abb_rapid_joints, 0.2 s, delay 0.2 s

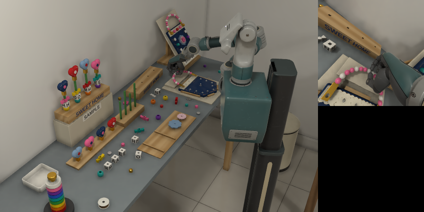R joints 78 114 -98 97 83 -35 15, 324 -628 41, -1 1 -100, 90 -44 -1, 1, tips 18 35 106, 19 56 108, 6 45 65, -10 43 58, -22 41 53. Torso joints 624. Base. Camera 225 1274 1155, 8 -82 -57, -100 -10 0
MoveAbsJ [78.5,113.7,-98.3,97.3,83.0,-35.1,14.7], vmax, fine, tool0;
g_MoveTo 0.5;
Set_thumb [17.8,34.6,106.3];
Set_index [19.0,55.7,108.1];
Set_middle [6.2,44.6,65.1];
Set_ring [-9.9,42.6,58.1];
Set_little [-21.6,40.9,52.8];
Set_torso [624.0];
Set_base [0.0,0.0,0.0];

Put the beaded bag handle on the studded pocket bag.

MoveAbsJ [78.0,111.1,-99.9,94.0,86.5,-35.1,10.8], vmax, fine, tool0;
g_MoveTo 0.0;
Set_thumb [18.2,38.5,104.5];
Set_index [19.6,52.4,106.2];
Set_middle [6.2,44.6,65.3];
Set_ring [-10.0,42.8,57.5];
Set_little [-21.3,40.8,52.9];
Set_base [-0.1,-0.2,0.0];
